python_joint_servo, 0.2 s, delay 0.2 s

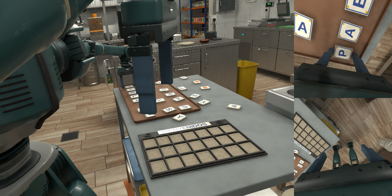R joints 99 21 -67 95 -78 115 -101, 412 -61 302, 0 0 -100, 0 -100 0, 110. L joints 103 117 -113 44 93 -78 -129, 0 801 20, -1 0 -100, -84 -55 1, 64. Torso joints 410. Base. Camera 488 -353 404, -29 89 -36, 96 28 -9
right.servo_j([1.726, 0.364, -1.164, 1.667, -1.363, 2.011, -1.762])
right.gripper.move(0.110)
left.servo_j([1.801, 2.038, -1.972, 0.763, 1.627, -1.361, -2.249])
left.gripper.move(0.064)
torso.move(0.410)
base.move(0.000, 0.000, 0.000)

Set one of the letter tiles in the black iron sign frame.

left.servo_j([1.802, 2.037, -1.973, 0.762, 1.627, -1.361, -2.249])
left.gripper.move(0.024)
